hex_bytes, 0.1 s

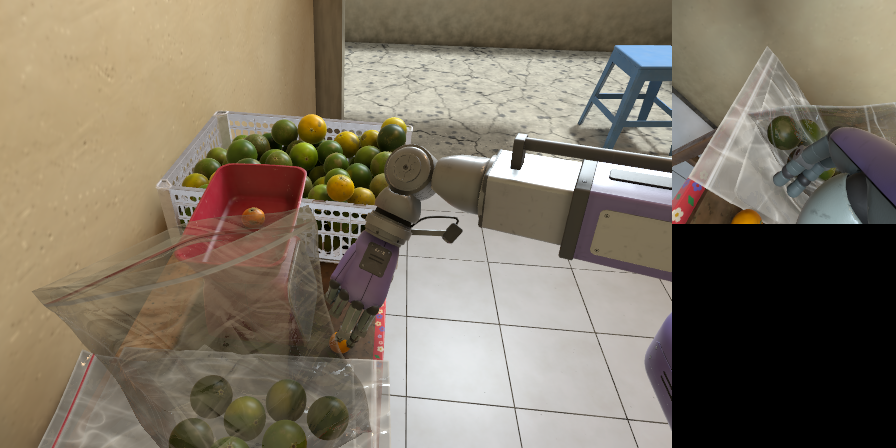R 24 556 477, -31 95 10, -30 0 -95, 47, tips 15 16 122, 24 79 123, 6 79 123, -9 32 78, -18 32 70. Camera 627, 0 62 78, 100 0 0

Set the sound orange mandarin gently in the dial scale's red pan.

7FD8028928008008007D1800800800800800800800800800800800800800800800
